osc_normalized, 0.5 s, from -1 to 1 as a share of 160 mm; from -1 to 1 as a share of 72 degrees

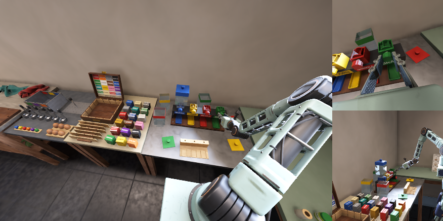R 618 -201 171, 87 0 -50, 0 -100 0, 32. Base. Camera -3 147 832, 67 10 -73, 15 -99 0

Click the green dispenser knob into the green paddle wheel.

[-0.063, 0.003, 0.002, 0.000, 0.000, 0.000, 0.72, 0.000, 0.000, 0.000]
